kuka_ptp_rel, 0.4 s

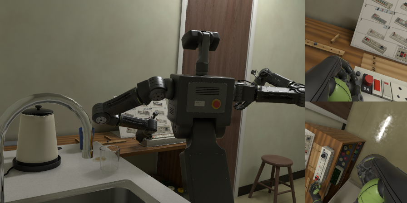R joints 91 121 -70 130 -48 82 -84, 237 -318 332, 8 94 -33, 34 -34 -88, 96, tips 15 -12 123, 21 106 124, 4 106 125, -13 107 122, -28 104 102. L joints 38 57 -92 133 -20 -81 161, 387 172 45, 56 -49 -67, -64 -76 2, 1, tips 17 -34 106, 19 -56 108, 7 -44 67, -10 -42 60, -22 -41 54. Torso joints 455. Base. Camera -1369 577 534, 96 -23 -14, -23 -97 6

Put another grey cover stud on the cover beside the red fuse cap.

R: PTP_REL {A1 0.03, A2 -0.09, A3 0.31, A4 -0.07, A5 0.15, A6 0.20, A7 0.20}
L: PTP_REL {A1 -0.83, A2 -0.08, A3 0.34, A4 -0.63, A5 -0.82, A6 0.45, A7 0.19}
L: GRIP(0.0)
SET_torso({t1 -1.4})
